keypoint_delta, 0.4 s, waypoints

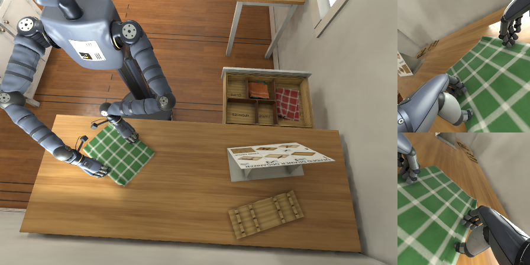R -522 1041 131, 3 100 2, 85 -2 -53, 42, tips 15 18 125, 21 75 126, 4 75 125, -12 76 122, -28 77 109. L -399 1042 297, -2 100 -3, -67 1 75, 42, tips 15 -18 124, 21 -75 125, 4 -75 125, -12 -76 122, -27 -78 110. Base. Camera 1202, 1 95 30, 100 -1 0

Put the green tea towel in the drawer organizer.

R500502500509499495489499507t500506500i500494500m500495500r500495500l500495500 L500502500506500493494500507t500495500i500505500m500504500r500505500l500503500 B500500500
